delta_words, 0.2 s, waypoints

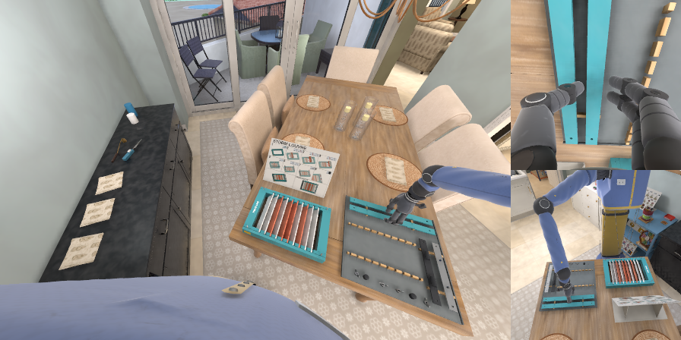R 754 914 447, 0 100 0, -37 0 -93, 41, tips 0 -32 176, 15 31 178, -15 31 178. Base. Camera 975, 0 76 65, 100 1 0

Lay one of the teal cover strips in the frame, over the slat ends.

R down 15 near 1 tipaway 0 open 1t500499500i500500500m500500500 B500500500
